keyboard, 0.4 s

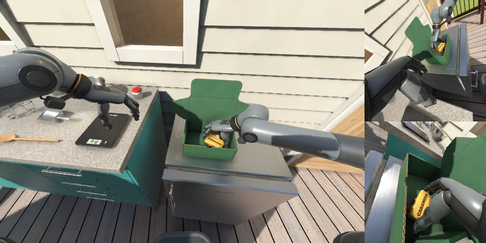R 157 492 371, 0 100 -1, -80 0 60, 94, tips 16 -9 123, 29 102 125, 6 103 124, -18 102 121. L -201 304 313, 1 100 -2, -83 0 -56, 70, tips 17 -3 124, 27 -90 125, 6 -90 125, -16 -90 121. Base. Head -1 45. Camera 543, 0 70 71, 100 0 0

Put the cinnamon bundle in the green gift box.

R> r11 s2 index 0 1 0 L> x1
